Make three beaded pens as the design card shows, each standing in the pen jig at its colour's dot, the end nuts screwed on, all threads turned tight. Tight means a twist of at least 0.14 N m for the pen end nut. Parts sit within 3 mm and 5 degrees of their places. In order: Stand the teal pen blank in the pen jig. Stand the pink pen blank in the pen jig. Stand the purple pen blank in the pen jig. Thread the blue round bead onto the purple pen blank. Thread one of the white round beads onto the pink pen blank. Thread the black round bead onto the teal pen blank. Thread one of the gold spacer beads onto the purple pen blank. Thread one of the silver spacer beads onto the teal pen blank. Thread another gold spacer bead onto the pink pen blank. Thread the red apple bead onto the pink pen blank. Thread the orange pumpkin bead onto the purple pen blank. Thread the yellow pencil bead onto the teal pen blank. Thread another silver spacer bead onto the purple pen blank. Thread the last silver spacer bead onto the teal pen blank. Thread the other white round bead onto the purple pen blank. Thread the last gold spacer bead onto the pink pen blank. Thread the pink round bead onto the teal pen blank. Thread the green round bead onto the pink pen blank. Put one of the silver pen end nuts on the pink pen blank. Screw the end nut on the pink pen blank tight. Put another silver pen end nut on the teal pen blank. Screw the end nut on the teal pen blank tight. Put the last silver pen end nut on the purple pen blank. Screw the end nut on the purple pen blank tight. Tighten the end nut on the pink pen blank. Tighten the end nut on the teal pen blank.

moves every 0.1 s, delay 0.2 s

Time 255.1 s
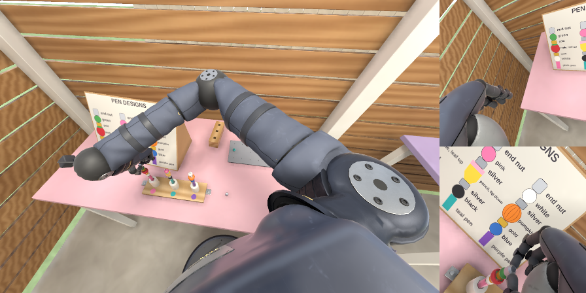C552 R434616322500600500503500600002t517535606i519557608m507545563r490542556l478542551e500549338 L375545267500600500556500417096t515512623i521394624m504394625r487393622l472396602e376542182 E466552

R499500500500488500500t500499500i500501500e506494504
R500500500500478500500t500498500i500502500
R500500501499465500500t500497500i500503500
R500500501499454500500t500496501i500504500e533488518
R500500502500449500500t500496501
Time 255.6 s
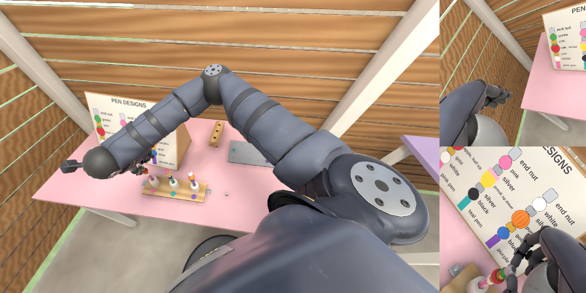C552 R433616323500600500472500596005t517533606i519560608m507545563r490542556l478542551e506546342 L375545267500600500556500417096t515512623i521394624m504394625r487393622l472396602e376542182 E466552

R500500501500448500500t500499500i500503500m500499503r500499502l500499501e540492517
R499500501499448500500i499502500m500499507r500497503l501498505
R499500500499449500500m500498507r500498506l500499503e530490509
R499499501499456501500m500499507r500499504l501499506e520483504
R499499501499464501500m500500505l500499504
